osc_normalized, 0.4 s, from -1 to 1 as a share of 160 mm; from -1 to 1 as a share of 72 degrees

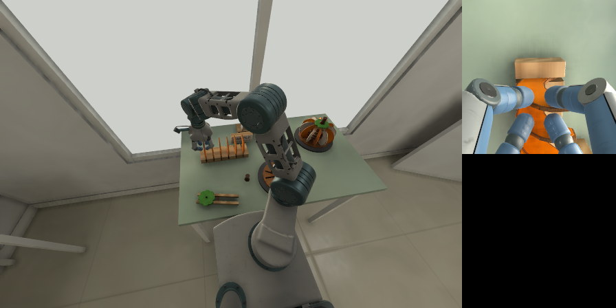R 540 194 122, 11 0 -99, 69 -72 8, 23, tips 0 -21 158, 22 0 158, 0 21 157, -21 0 158. Base. Camera 13 150 725, 59 -11 -80, -18 -98 0

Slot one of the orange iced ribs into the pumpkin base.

[0.004, 0.000, -0.087, 0.000, 0.000, 0.000, 0.93, 0.000, 0.036, 0.001, -0.027, 0.000, 0.000, 0.000, -0.027, 0.000, 0.027, 0.000, 0.000, 0.000, 0.000, 0.000]
